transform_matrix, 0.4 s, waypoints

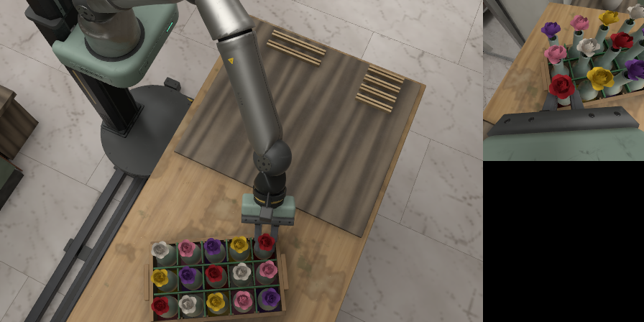R 647 -356 950, 24 -62 -74, -93 -37 0, 21. Base. Camera 665 -517 1946, -14 30 -94, 91 42 0
matrix: 0.276 -0.930 0.242 0.647 -0.692 -0.367 -0.622 -0.356 0.667 0.005 -0.745 0.950; gripper: 0.021
base: 0.000 0.000 0.000

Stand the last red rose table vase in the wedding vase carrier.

matrix: 0.276 -0.930 0.242 0.647 -0.691 -0.367 -0.622 -0.357 0.668 0.005 -0.744 0.949; gripper: 0.041
